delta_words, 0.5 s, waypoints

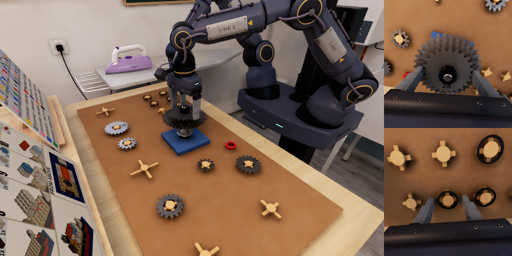R -58 447 859, 0 100 1, -56 0 83, 56. L -24 344 614, 0 100 1, -67 0 74, 99. Base. Camera 482, 0 56 83, 100 0 0

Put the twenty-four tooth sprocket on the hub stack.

R right 0 L down 8 close 10 B500500500
